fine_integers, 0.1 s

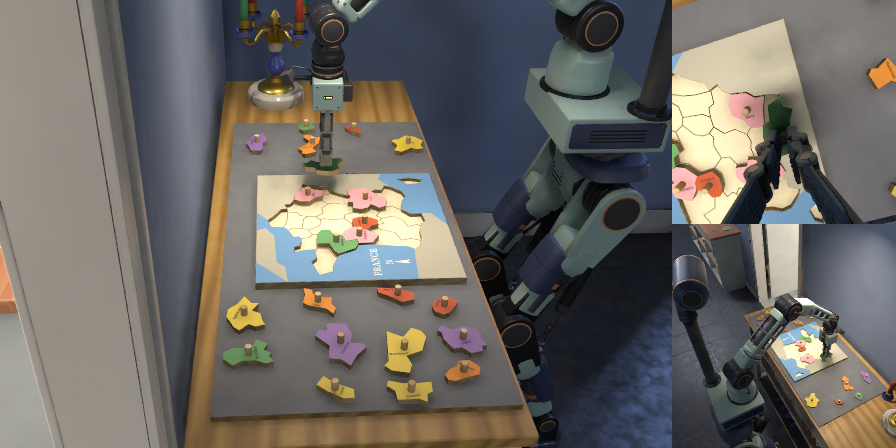R 579 88 900, 0 -1 -100, -3 -100 1, 10. Base. Camera 692 1477 1650, -8 -83 -55, -100 8 3
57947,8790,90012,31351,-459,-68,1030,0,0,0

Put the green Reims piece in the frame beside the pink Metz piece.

60129,13308,89889,31425,-256,45,0,2,1,0
